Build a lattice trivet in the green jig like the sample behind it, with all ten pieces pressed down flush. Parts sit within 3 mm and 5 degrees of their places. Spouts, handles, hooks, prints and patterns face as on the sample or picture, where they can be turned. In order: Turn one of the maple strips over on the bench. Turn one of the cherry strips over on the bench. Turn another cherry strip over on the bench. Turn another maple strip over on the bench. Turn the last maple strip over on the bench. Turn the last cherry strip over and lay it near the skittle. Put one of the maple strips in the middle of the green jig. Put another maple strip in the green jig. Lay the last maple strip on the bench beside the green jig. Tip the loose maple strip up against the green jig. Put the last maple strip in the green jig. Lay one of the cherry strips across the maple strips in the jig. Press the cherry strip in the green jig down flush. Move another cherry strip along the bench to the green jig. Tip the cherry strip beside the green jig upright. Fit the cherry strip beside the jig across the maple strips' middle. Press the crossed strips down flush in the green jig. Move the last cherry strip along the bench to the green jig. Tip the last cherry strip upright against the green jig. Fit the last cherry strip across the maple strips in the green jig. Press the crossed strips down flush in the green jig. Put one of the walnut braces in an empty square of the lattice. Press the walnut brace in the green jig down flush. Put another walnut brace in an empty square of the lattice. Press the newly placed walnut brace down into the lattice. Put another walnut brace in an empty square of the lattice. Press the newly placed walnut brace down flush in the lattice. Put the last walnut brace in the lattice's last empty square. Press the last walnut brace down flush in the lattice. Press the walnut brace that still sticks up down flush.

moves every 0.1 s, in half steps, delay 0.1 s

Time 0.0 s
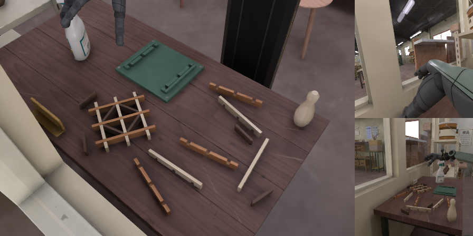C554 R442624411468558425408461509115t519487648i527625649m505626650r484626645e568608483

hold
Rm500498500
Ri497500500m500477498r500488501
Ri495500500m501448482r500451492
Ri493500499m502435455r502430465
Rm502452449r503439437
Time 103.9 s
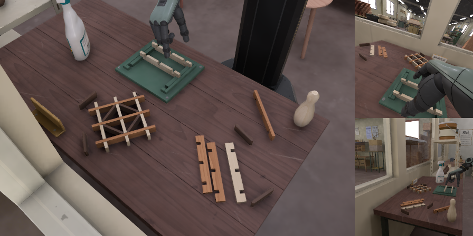C554 R492673455525593472436494423066t519499650i524616651m507553605r486549580e576633518

Ri497506498m500499490
hold
hold
hold
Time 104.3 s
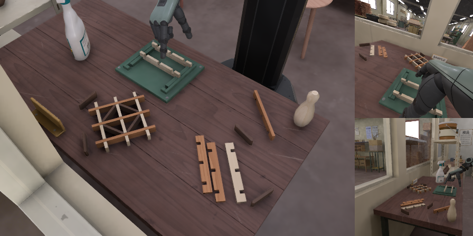C554 R492673455525593472436494423082t520487647i520624649m507552590r486549580e576633518

hold
R504500487t500508501i500496501
R510500470t500512501i500493501
R519500446500506500500t500514501i500491501
R527502423500510500500t500512500i500492499
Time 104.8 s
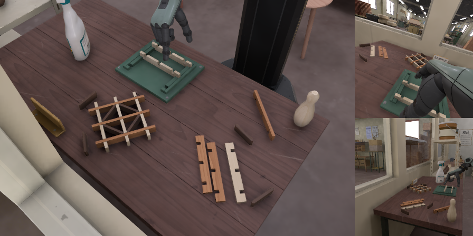C554 R494673450525593473436494423068t520497649i520615651m507552589r486549580e576633518

R533502412500514500500t500511500
R534502410500520500500t500509499
R534502410500522500500t500510493i499498499
R534502410499520501500t501512485i499494500
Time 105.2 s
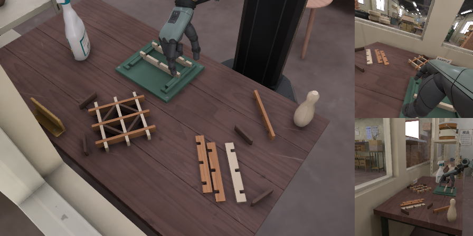C554 R501673431521593471427496432052t520510648i520609650m507552589r486549580e578633520

R536502409499520501500t502510483i500490496
R536504406500522500500i500489490
R534502405500522500500t501505493i501490485
R537502402500522500500t500507497i502491484
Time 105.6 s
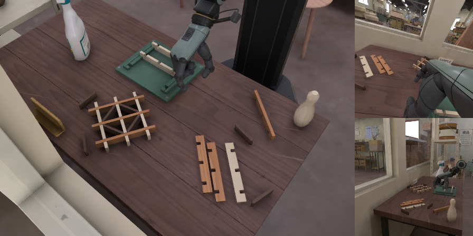C554 R508674410516593468417496444033t522522631i520596643m507552589r486549580e574633517

R538502398500522500500i502491490
R538502395500524500500t500501499i500501501
R537502396500524500500t501504498i500498504m500500498r500500498
R538502398500522500500t500495500i500498498m501500500r500499500
